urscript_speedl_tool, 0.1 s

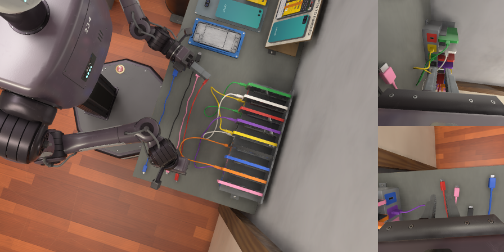R -49 1274 -18, 16 95 -27, -94 23 25, 21. L 53 1248 303, 79 9 -61, 7 -100 -6, 16. Base. Camera 1334, 0 99 10, 100 0 0

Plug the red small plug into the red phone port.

speedl(in_tool([0.000, 0.000, 0.000, 0.00, 0.00, 0.00]), a=5) # right
rq_move(207) # right
speedl(in_tool([0.000, 0.000, 0.000, 0.00, 0.00, 0.00]), a=5) # left
rq_move(255) # left
set_base([0.000, 0.000, 0.00])
